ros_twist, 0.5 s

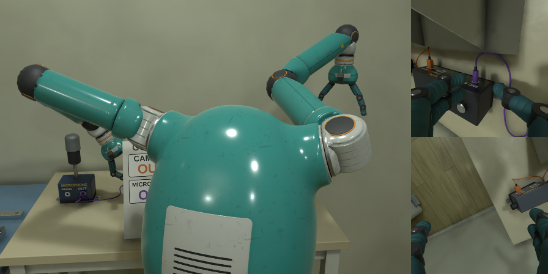R 529 -202 343, 0 0 -100, 0 100 0, 126, tips 0 -75 146, 12 74 147, -12 74 147. L 288 442 118, 21 -47 -85, -34 78 -52, 35, tips 0 27 145, 12 -25 147, -12 -25 146. Base. Camera -878 -247 687, 89 33 -31, 34 -94 -1

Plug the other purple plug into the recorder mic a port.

right_twist: {linear: {x: 0.000, y: 0.000, z: 0.000}, angular: {x: 0.00, y: 0.00, z: 0.00}}
right_gripper: {position: 0.126}
right_thumb: {thumb_x: 0.000, thumb_y: 0.000, thumb_z: 0.000}
right_index: {index_x: 0.000, index_y: 0.000, index_z: 0.000}
right_middle: {middle_x: 0.000, middle_y: 0.000, middle_z: 0.000}
left_twist: {linear: {x: -0.061, y: 0.089, z: 0.183}, angular: {x: 0.44, y: 0.19, z: 0.02}}
left_gripper: {position: 0.035}
left_thumb: {thumb_x: 0.000, thumb_y: 0.000, thumb_z: 0.000}
left_index: {index_x: 0.000, index_y: 0.000, index_z: 0.000}
left_middle: {middle_x: 0.000, middle_y: 0.000, middle_z: 0.000}
cmd_vel: {linear: {x: 0.000, y: 0.000}, angular: {z: 0.000}}
